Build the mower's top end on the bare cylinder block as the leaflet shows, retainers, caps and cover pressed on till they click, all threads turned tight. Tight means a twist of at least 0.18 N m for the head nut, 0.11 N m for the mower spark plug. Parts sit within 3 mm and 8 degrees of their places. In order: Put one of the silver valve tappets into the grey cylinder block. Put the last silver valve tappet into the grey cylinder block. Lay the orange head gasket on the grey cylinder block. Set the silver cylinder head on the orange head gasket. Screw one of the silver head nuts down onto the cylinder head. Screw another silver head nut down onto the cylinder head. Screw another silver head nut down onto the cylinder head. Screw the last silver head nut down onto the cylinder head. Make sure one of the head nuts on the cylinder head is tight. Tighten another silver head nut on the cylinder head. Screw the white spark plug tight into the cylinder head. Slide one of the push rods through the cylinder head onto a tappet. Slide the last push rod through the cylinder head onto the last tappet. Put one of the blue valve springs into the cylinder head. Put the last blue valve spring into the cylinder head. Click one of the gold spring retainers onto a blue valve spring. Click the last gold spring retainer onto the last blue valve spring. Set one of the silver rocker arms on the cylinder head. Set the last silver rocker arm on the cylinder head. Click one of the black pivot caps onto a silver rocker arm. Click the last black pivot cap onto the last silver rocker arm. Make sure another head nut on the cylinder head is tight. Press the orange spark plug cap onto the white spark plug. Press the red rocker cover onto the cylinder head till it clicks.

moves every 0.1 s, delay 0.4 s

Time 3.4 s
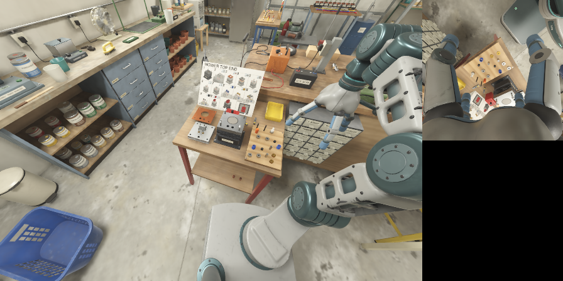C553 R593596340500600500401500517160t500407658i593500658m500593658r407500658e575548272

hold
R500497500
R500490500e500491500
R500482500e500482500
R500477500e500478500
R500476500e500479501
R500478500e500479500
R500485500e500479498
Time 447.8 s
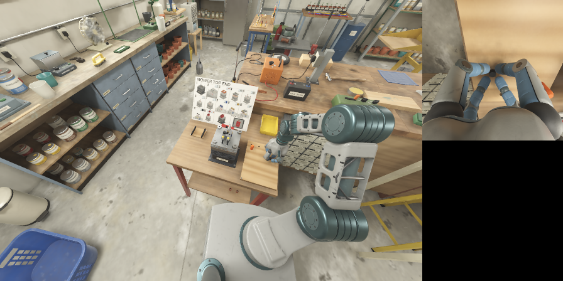C553 R585683356500600500457500590021t500480657i519500657m500520657r481500657e582564309

Rt500505500i495500500m500495500r505500500
Rt500505500i495500500m500495500r505500500
Rt500505500i495500500m500495500r505500500
Rt500502499i497500499m500497499r502500499
Rt500504497i493500496m500493496r507500496
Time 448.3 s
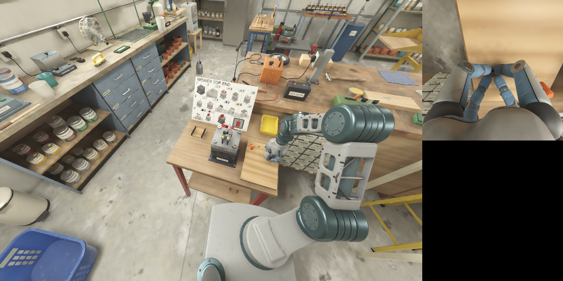C553 R585683356500600500457500590015t500484657i517500657m500517657r483500657e582564309

Ri492500495m500492495r508500495
hold
Rr507500496
hold
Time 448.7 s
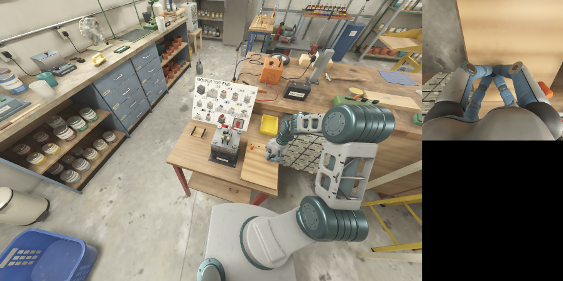C553 R585683356500600500457500590011t500486658i515500658m500516658r485500658e582563309

Ri493500497
hold
R499495500
R496485500
R486474501
R472465502
R460459504
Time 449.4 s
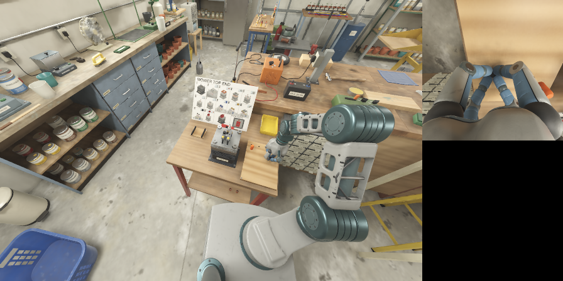C553 R585683356500600500457500590010t500486657i514500657m500515657r486500657e582564309

R454456505
R451456505
R451455505500499500500
R450455505
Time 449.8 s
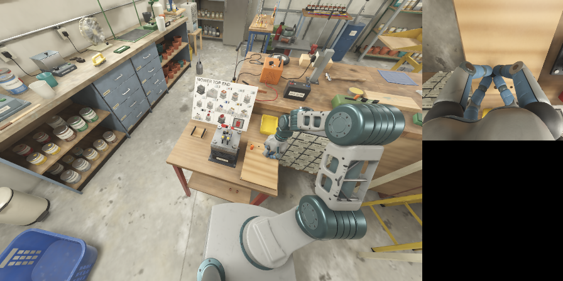C553 R579673357500600500457500590010t500486657i514500657m500515657r486500657e579559304

R449456505
R448457505
R447458505499499500500
R448462505
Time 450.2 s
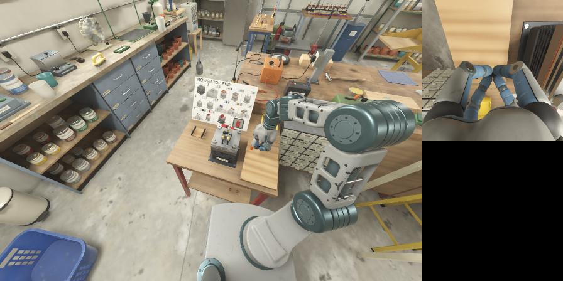C553 R559654359500600501456499590010t500486657i514500657m500515657r486500657e572553297

R450468506
R460481505e484505512
R476499503
R490508501
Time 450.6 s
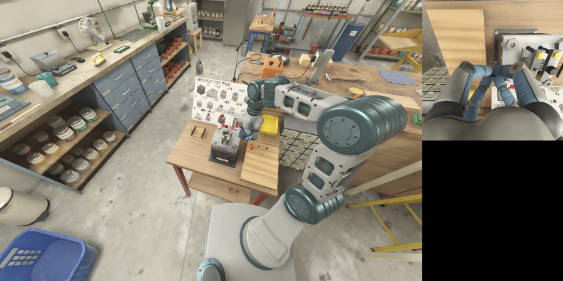C553 R537635361500600501456500590010t500486657i514500657m500515657r486500657e565551297

R496506501
hold
hold
hold
